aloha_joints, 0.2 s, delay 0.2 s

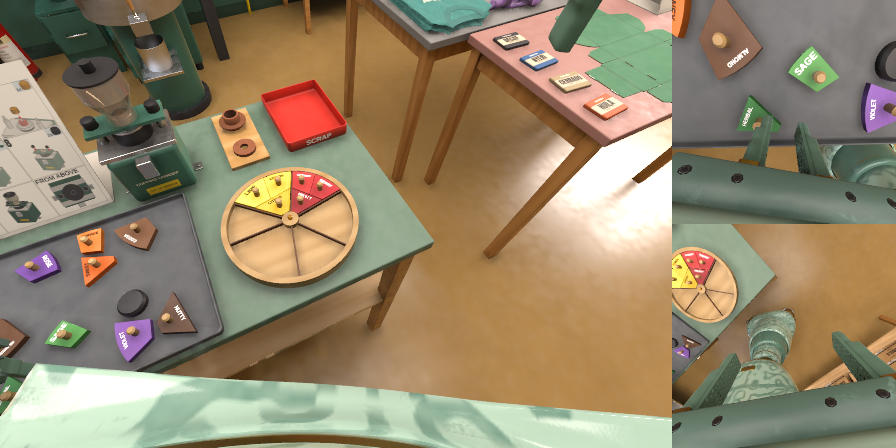R joints 134 46 -92 110 -103 132 -160, 362 -197 1285, 0 0 -100, 0 -100 0, 110. L joints -7 116 -65 125 54 -15 -108, 143 504 872, 1 -1 -100, 28 -96 2, 28. Torso joints 375. Base. Camera 122 5 1397, 53 4 -85, 8 -100 0
[-0.118, 2.031, -1.128, 2.185, 0.941, -0.258, -1.886, 0.25, 2.347, 0.796, -1.603, 1.918, -1.792, 2.302, -2.789, 1.00, 0.375, 0.000, 0.000, 0.000]

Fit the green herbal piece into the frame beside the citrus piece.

[-0.074, 2.029, -1.278, 2.123, 0.856, -0.142, -1.884, 0.25, 2.347, 0.795, -1.603, 1.919, -1.792, 2.302, -2.789, 1.00, 0.375, 0.000, 0.000, 0.000]
